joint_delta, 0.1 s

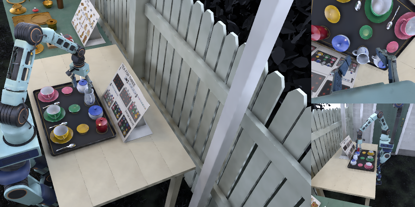R joints -52 36 -16 102 15 41 -14, 421 329 176, 3 3 -100, -68 74 0, 93. Torso joints 401. Base. Camera 133 -1064 1443, 36 61 -70, 90 -43 9

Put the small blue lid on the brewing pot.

R518440482578491497502540 B500500500
